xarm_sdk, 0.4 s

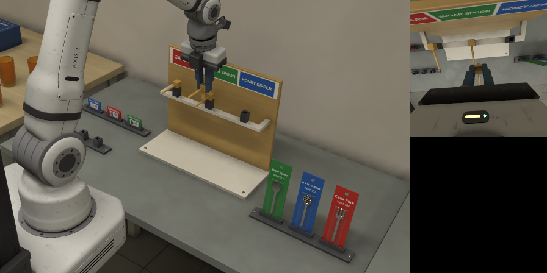R 530 -97 288, 15 0 -99, -9 -100 -1, 17. Camera -557 -663 933, 74 38 -55, 48 -87 5
arm.set_servo_cartesian([529.9, -97.3, 288.0, -179.4, -8.3, -5.1])
arm.set_gripper_position(131)

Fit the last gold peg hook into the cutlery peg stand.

arm.set_servo_cartesian([571.4, -184.3, 285.0, -179.4, -8.3, -5.1])
arm.set_gripper_position(0)
